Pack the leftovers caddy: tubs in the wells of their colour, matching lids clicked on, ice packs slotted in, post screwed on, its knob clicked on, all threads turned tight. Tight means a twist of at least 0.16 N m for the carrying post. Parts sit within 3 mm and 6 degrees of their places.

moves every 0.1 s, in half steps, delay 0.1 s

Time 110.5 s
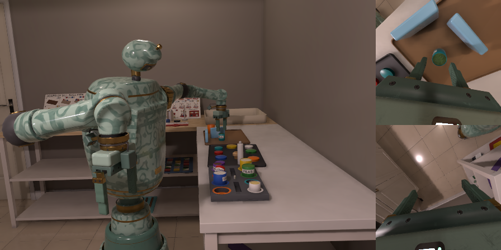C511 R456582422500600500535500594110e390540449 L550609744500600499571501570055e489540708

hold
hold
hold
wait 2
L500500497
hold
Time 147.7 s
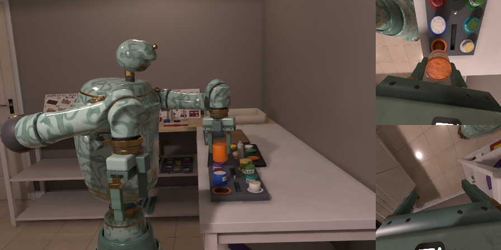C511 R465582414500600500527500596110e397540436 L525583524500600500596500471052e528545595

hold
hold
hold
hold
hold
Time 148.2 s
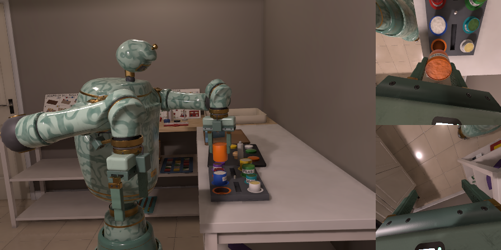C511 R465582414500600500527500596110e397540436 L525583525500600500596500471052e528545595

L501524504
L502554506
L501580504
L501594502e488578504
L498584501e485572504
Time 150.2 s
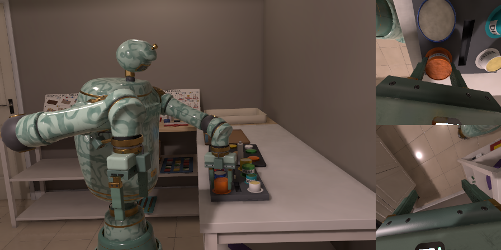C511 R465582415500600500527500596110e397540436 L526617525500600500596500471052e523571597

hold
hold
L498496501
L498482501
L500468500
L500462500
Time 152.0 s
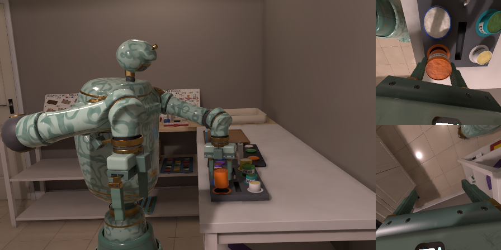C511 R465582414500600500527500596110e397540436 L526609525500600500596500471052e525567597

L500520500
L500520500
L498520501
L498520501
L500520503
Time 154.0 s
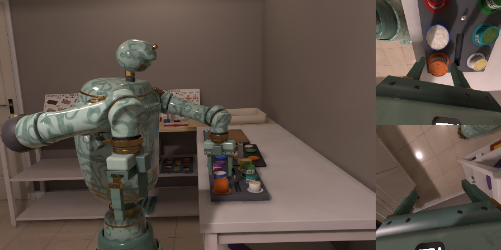C511 R465582414500600500527500596110e397540436 L527606537500600499596499471062e529564608

L509504612e513508608
L510508613e504508610
L510510613e497508611
L510510613e489508610
L510510613e479506610
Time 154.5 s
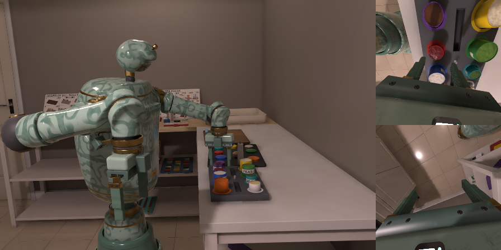C511 R465582414500600500527500596110e397540436 L529607567501600499596499471062e530567638

L510508613e469504611
L508510615e459502608
L510510613e452500606
L510512613501500502500
L510512613
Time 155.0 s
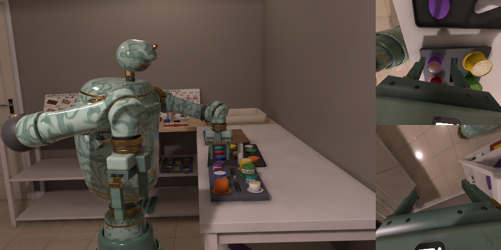C511 R465582414500600500527500596110e397540436 L532610597500600499596499471062e518567667

L510514610
L509520603
L507526575
L504530546
L502522522
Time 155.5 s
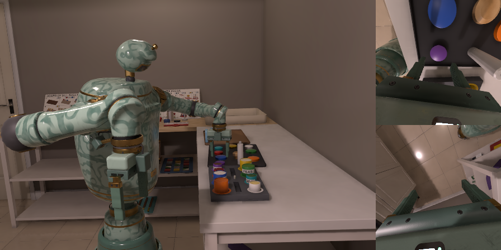C511 R465582415500600500527500596110e397540436 L534616620500600500596500471062e503563685

L499510506
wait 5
L500500500
hold
hold
L500518500
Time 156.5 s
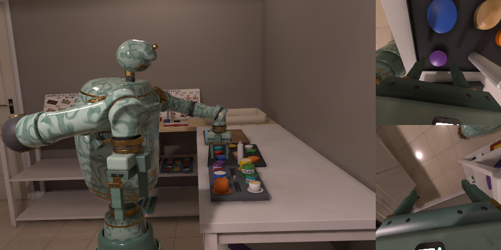C511 R465582415500600500527500596110e397540436 L534617620500600500596500471062e503564685

L500536500
L498536501
L498524501
L498512501500500500500
hold
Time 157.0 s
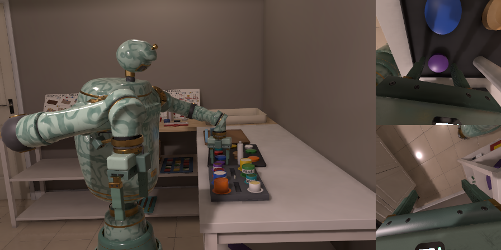C511 R465582415500600500527500596110e397540436 L534625621500600500596500471062e502567685

L500500500
L500500500500500500460
L500500500500500500460
L500498500500500500460
L500498500500500500490
L500496500500500500490
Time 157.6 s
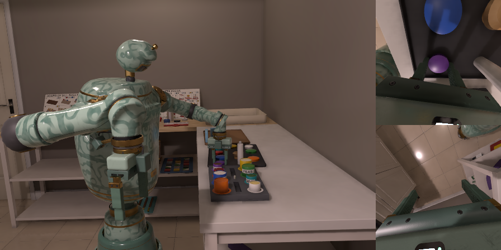C511 R465582414500600500527500596110e397540436 L534625620500600500596500471046e502567685

L498482501500500500490
L498464501
L499456498
L500460500
L500474500
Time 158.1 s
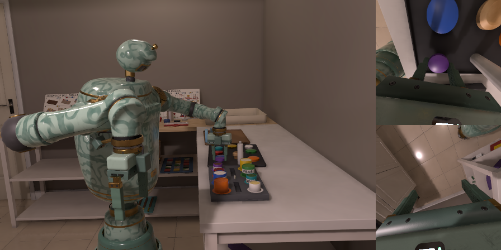C511 R465582414500600500527500596110e397540436 L534617620500600500596500471046e503563685

hold
hold
hold
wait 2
L496492483
L491486461
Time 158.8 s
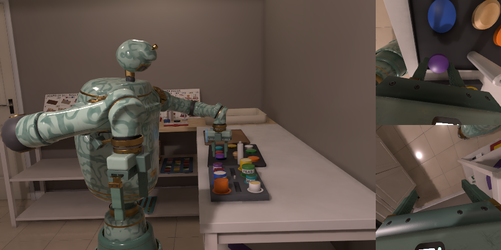C511 R465582415500600500527500596110e397540436 L534615620500600500596500471046e504563685

L489480439
L486474423
L485470415
L485472412e556506423
L485476415e552504421
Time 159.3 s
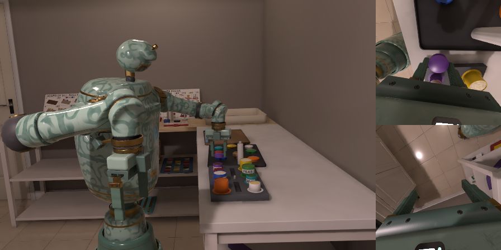C511 R465582414500600500527500596110e397540436 L531609601500600500596500471046e518566668

L485484422e543500426
L489498442
L494510464
L496514485
L499508498
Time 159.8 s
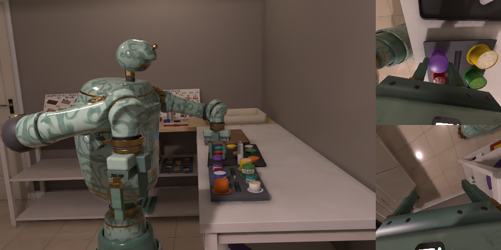C511 R465582414500600500527500596110e397540436 L528608585499600500596501471046e525567656

hold
hold
hold
L498512501
L500522503
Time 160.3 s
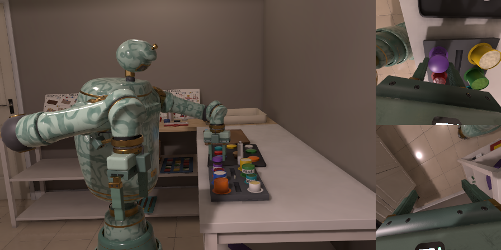C511 R465582414500600500527500596110e397540436 L528610585499600500596500471046e524568656

L500524503
L500520500
L500512500500500497500
hold
L498500501
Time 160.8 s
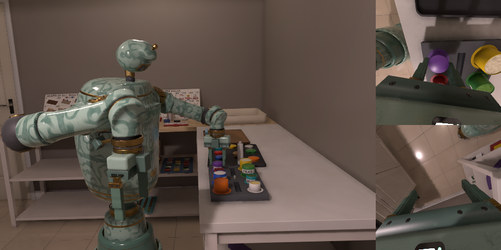C511 R465582414500600500527500596110e397540436 L528614585501600500596500471046e523571656

hold
L500500500500500500510
L500500500500500500508
hold
hold
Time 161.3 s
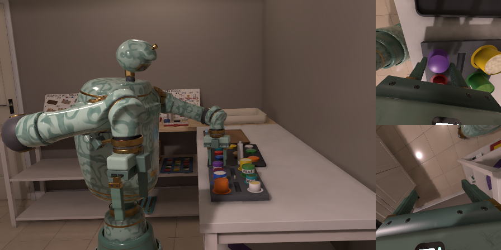C511 R465582414500600500527500596110e397540436 L528614585501600500596500471054e523571656

L500496500
L500486500
L500478500
L500482500
L498490501
hold
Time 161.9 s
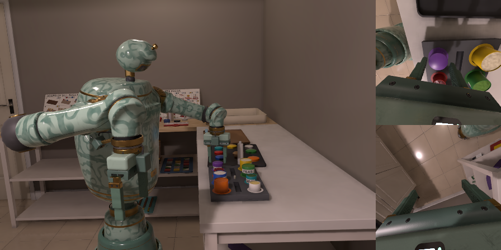C511 R465582414500600500527500596110e397540436 L528611585501600500596499471054e524568656

hold
L500500500500500500463
hold
hold
hold
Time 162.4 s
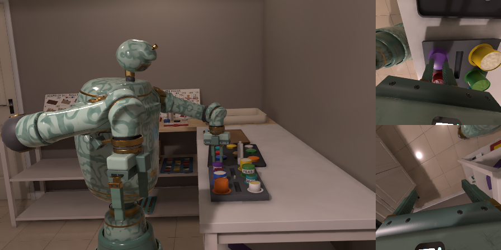C511 R465582414500600500527500596110e397540436 L528611585501600500596499471017e524568656

L498500501
L498508501
L500516500
L500518500
L500522500e492524499
L500524500
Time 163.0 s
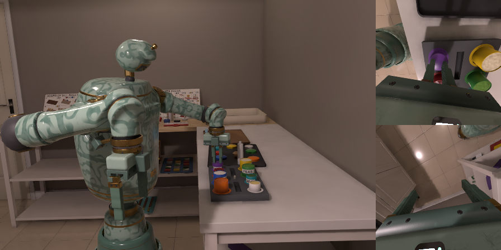C511 R464582415500600500527500596110e397540436 L528612585501600500596499471017e523570656

L500528500
hold
hold
L500528500500500503500
hold
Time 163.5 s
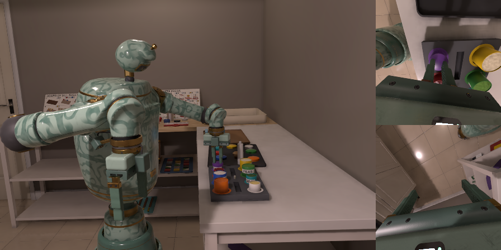C511 R464582415500600500527500596110e397540436 L528612585501600500596499471017e523570656

hold
L498510501
L501492502
L509472508500504500500
L518456519500510500540
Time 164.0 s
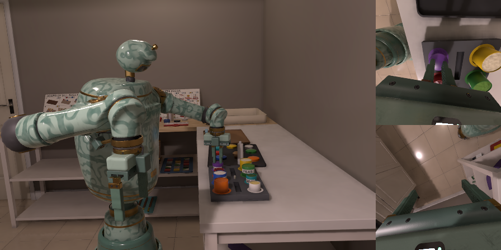C511 R465582414500600500527500596110e397540436 L529611585500600500596500470017e524568657

L537454539500516500540
L557456557500522500540
L569462565500524500526e482484541
L571468568500524500500
L572474570500524500500
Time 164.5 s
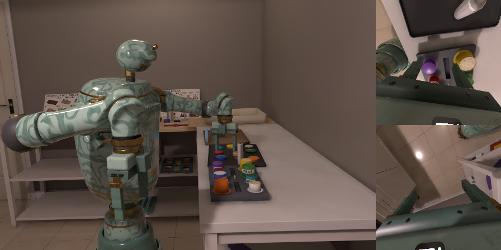C511 R465581415500600500527500596110e397540436 L542599599500600500589500454073e521562666

L572474570502524499500
L572476570502522499500
L574478571502522499500
L574490571502524499500e495510504
L572504570502524499500e497514500
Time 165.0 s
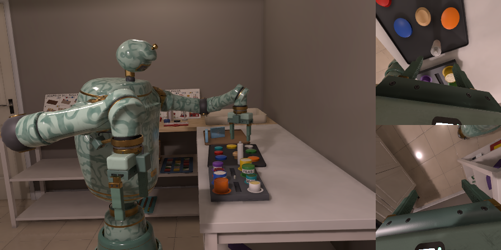C511 R465582415500600500527500596110e397540436 L562593618500600500576500435073e518560671

L567532564500524500500e496520495
L557556554500524497500
L539578538500522497500
L523588522502520499500
L510578510502516499500
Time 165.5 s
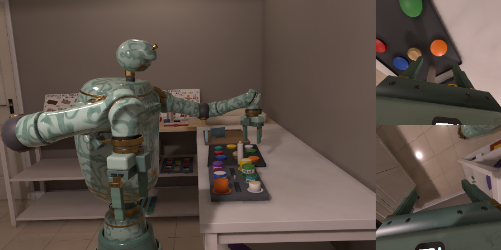C511 R465582415500600500527500596110e397540436 L577606632499600499560500420073e517570668

L504558502502510499500
L500534500500506497500
L499514498500502497500
hold
hold
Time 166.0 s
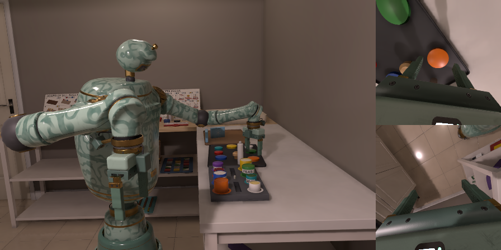C511 R465582415500600500527500596110e397540436 L578617633500600500555500416073e515575666

hold
L497522500
L497542500
L497542500
L499530498
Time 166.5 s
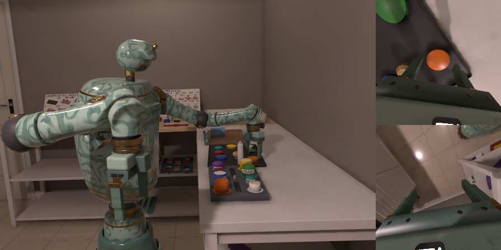C511 R465582415500600500527500596110e397540436 L577623633500600500555500416073e514578666

hold
L498504501
hold
L498502501500500500460
L498502501500500500460
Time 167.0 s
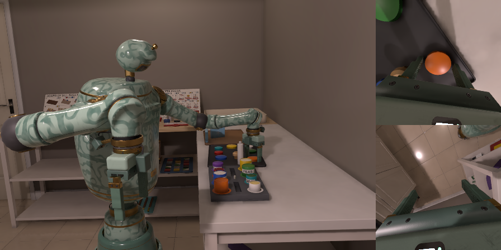C511 R465582414500600500527500596110e397540436 L577625633500600500555500416065e513579665

L500502500500500500460
L500502500500500500490
L500498500500500500490
L500482500500500500490
L500464500
L498456501
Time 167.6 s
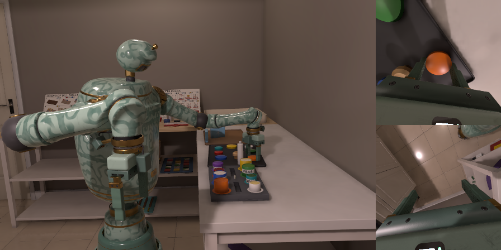C511 R465582415500600500527500596110e397540436 L577622633500600500555500416057e514577666

L498458501
L500474500
L500490500
hold
hold
L499476498
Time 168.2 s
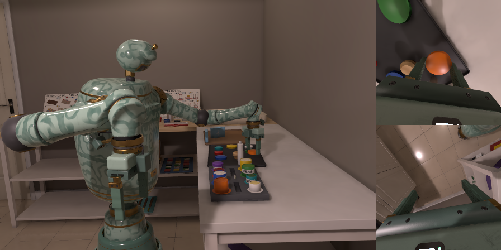C511 R465582414500600500527500596110e397540436 L577616633500600500555500416057e515574667

L496448495
L491422486
L486412473
L475418451
L466434430501500502500
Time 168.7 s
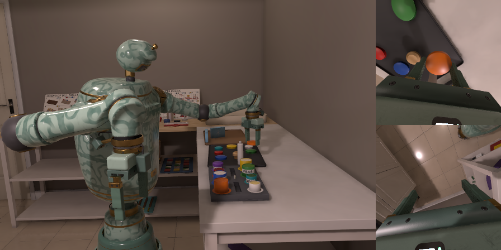C511 R465582415500600500527500596110e397540436 L575599628501600500555499416057e519563668

L457458416e524474475
L454480409
L453496404
L453504404
L452510403
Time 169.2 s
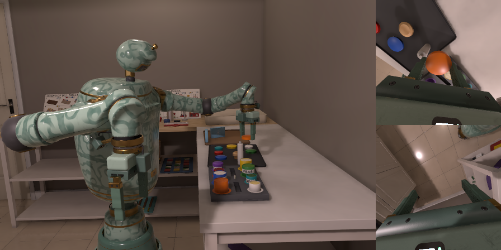C511 R465582415500600500527500596110e397540436 L564592605500600501555501416057e525559660

L453510404e521510444
L453510404
L453510404
L453510404
L453510404
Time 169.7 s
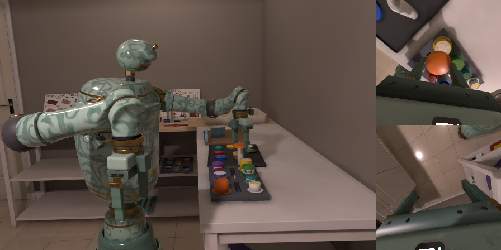C511 R465582414500600500527500596110e397540436 L551595579500600501555501416057e531560642

L454510406e510510420
L454510406
L454510406499500498500
L451510405
L453510404e489510411
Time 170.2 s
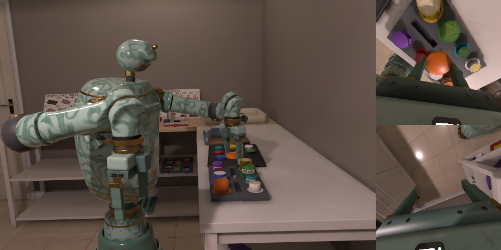C511 R465582414500600500527500596110e397540436 L539598553500600501555501416057e532560619

L454512406
L455516407
L459518415
L468524436
L480526462
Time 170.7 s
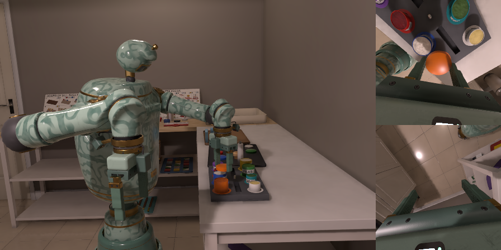C511 R465582414500600500527500596110e397540436 L527602528500600501555501416057e526563597

L493520485
L499510496
hold
hold
hold
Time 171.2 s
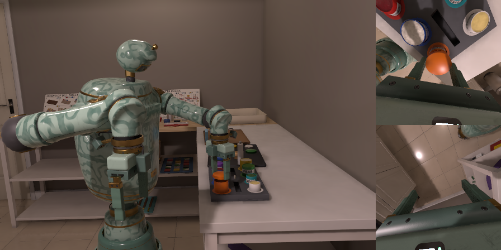C511 R465582414500600500527500596110e397540436 L525606525500600500555500416057e525565595

hold
hold
L500500503
hold
L500498503
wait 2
L498510501e494516502
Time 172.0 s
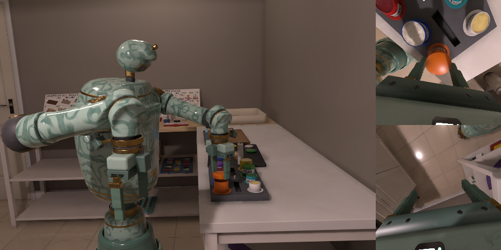C511 R465582414500600500527500596110e397540436 L525606525500600500555500416057e525565596

L498520504
L498520504
L498516501
L500510500
hold
